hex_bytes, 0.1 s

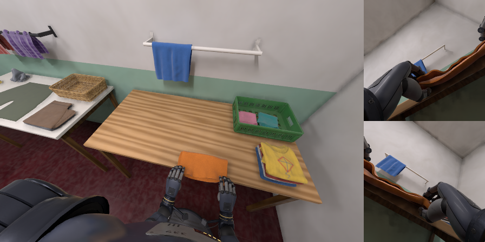R 211 705 200, 10 25 96, 3 -97 24, 17, tips 15 33 123, 21 64 125, 4 66 125, -13 63 122, -28 65 109. L 3 704 250, 35 24 90, -8 97 -22, 25, tips 15 -28 124, 21 -67 125, 4 -69 125, -12 -65 122, -28 -67 109. Base. Head 14 48. Camera 714, 0 74 67, 100 0 0

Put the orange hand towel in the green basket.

8008057FF800800800FFF8008008008027F08008008008008008008008008008008077FA800800800800E9C8077DA7F8800814800800800800800800800800800800800800800800800
